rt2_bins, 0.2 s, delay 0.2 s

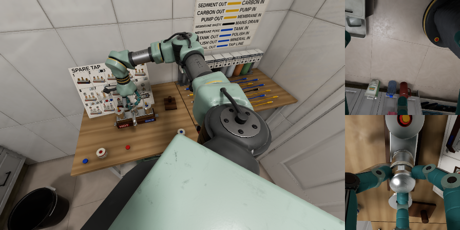R 520 -364 142, 0 0 -100, 35 -94 0, 31, tips 0 -25 146, 21 11 147, -19 11 146. L 344 385 337, 0 0 -100, 0 -100 0, 142, tips 0 82 147, 71 -41 147, -71 -41 147. Base. Head -57 50. Camera 67 -64 652, 34 -54 -77, -84 -54 0

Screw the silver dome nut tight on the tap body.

0 128 128 128 127 127 42 227 128 130 127 125 127 126 131 125 126 128 128 128 128 128 128 0 128 128 128 128 128 128 128 128 128 128 128 128 128 128
